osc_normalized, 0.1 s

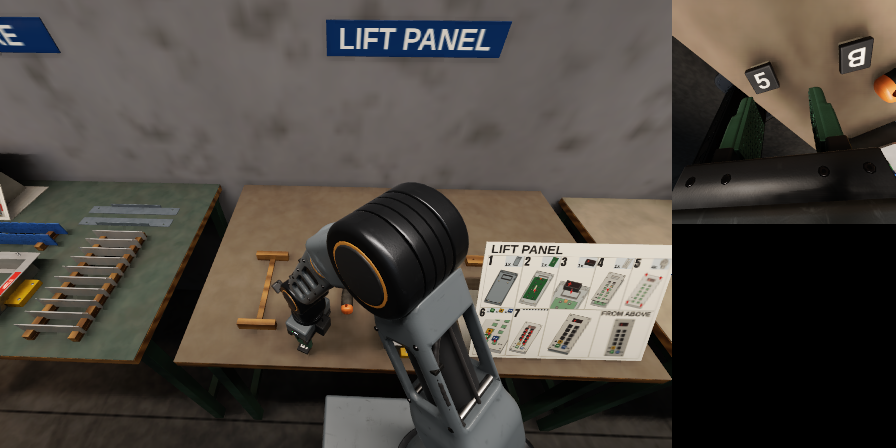R 326 242 73, 1 -1 -100, 88 -48 1, 46. Base. Camera 20 170 758, 70 3 -72, 4 -100 0

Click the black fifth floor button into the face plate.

[-0.018, 0.034, -0.002, 0.000, 0.004, 0.045, 0.03, 0.000, 0.000, 0.000]
